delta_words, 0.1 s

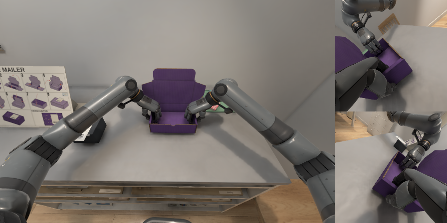R 131 488 413, 1 100 1, -100 1 5, 5, tips 17 37 123, 24 57 124, 6 59 123, -14 60 120. L -80 498 435, -1 100 -2, -100 -1 7, 5, tips 17 -38 122, 25 -59 124, 6 -59 124, -14 -58 121. Base. Camera 1385, 0 71 70, 100 0 0

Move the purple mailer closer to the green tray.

R down 8 close 5t502514495i499492497m500498499r499499500 L down 8 close 5t502486495i499508497m500502499r500501500 B500500500
